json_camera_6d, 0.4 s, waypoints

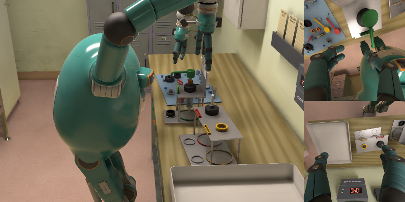R 168 -137 1256, 0 90 43, -4 -43 90, 126, tips 0 -75 146, 12 74 147, -12 74 147. L 116 -194 1770, -12 88 46, -34 39 -85, 48, tips 0 33 146, 12 -32 147, -12 -32 147. Base. Camera 868, 0 -90 -43
{"right": {"position": [0.168, -0.137, 1.256], "rotation": [-0.999, 0.020, -0.035, -0.040, -0.432, 0.901], "gripper": 0.126, "thumb": [0.000, -0.075, 0.146], "index": [0.012, 0.074, 0.147], "middle": [-0.012, 0.074, 0.147]}, "left": {"position": [0.116, -0.194, 1.770], "rotation": [0.932, 0.260, -0.253, -0.341, 0.394, -0.853], "gripper": 0.048, "thumb": [0.000, 0.033, 0.146], "index": [0.012, -0.032, 0.147], "middle": [-0.012, -0.032, 0.147]}, "base": [0.000, 0.000, 0.000]}

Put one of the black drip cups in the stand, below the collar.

{"right": {"position": [0.168, -0.137, 1.256], "rotation": [-0.999, 0.020, -0.035, -0.040, -0.430, 0.902], "gripper": 0.126, "thumb": [0.000, -0.075, 0.146], "index": [0.012, 0.074, 0.147], "middle": [-0.012, 0.074, 0.147]}, "left": {"position": [0.122, -0.217, 1.916], "rotation": [0.981, 0.185, 0.058, -0.026, 0.423, -0.906], "gripper": 0.048, "thumb": [0.000, 0.033, 0.146], "index": [0.012, -0.032, 0.147], "middle": [-0.012, -0.032, 0.147]}, "base": [0.000, 0.000, 0.000]}
